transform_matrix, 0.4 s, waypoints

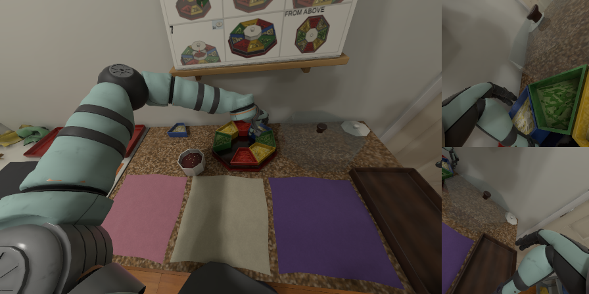R 480 -270 975, 0 0 -100, 100 0 0, 81, tips 13 -10 103, 18 89 104, 3 89 105. L 661 135 851, 17 14 -98, -90 43 -10, 72, tips 13 3 105, 18 -83 106, 4 -82 105. Base. Head 26 36. Camera 200 37 1263, 57 35 -74, 42 -90 -11
right matrix: -0.001 1.000 -0.003 0.480 1.000 0.001 0.001 -0.270 0.001 -0.003 -1.000 0.975; gripper: 0.081; thumb: 0.013 -0.010 0.103; index: 0.018 0.089 0.104; middle: 0.003 0.089 0.105
left matrix: -0.402 -0.900 0.169 0.661 -0.895 0.425 0.135 0.135 -0.194 -0.097 -0.976 0.851; gripper: 0.072; thumb: 0.013 0.003 0.105; index: 0.018 -0.083 0.106; middle: 0.004 -0.082 0.105
base: 0.000 0.000 0.000
head: 0.451 0.621

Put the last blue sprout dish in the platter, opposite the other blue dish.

right matrix: -0.001 1.000 -0.001 0.480 1.000 0.001 0.000 -0.270 0.000 -0.001 -1.000 0.975
left matrix: -0.373 -0.914 0.161 0.647 -0.910 0.394 0.130 0.151 -0.182 -0.098 -0.978 0.872; gripper: 0.073; thumb: 0.013 0.004 0.105; index: 0.018 -0.082 0.106
